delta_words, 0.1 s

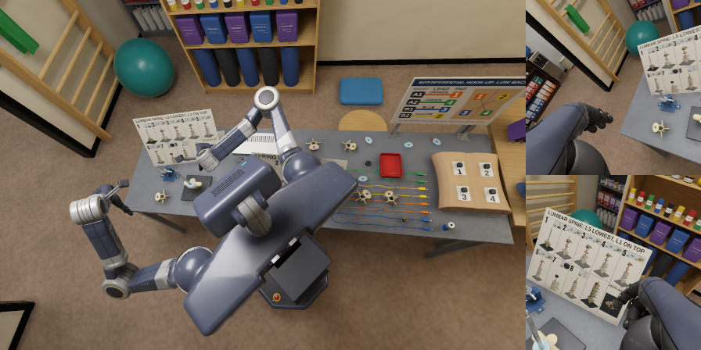R -419 1007 529, -38 92 -5, -14 -1 99, 47, tips 15 4 124, 15 89 125, 6 43 74, -10 41 66, -21 39 59. L -618 821 287, 0 100 0, 68 0 -73, 96, tips 15 12 123, 21 -106 124, 4 -106 125, -13 -107 122, -28 -104 102. Base. Camera 1305, -12 91 40, 99 14 0

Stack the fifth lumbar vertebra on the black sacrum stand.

R right 62 up 11 away 22 tipnear 1 ccw 8 open 1t500500500i500499500m500500500r500500500l500500500 L right 1 tipaway 0 B500500500
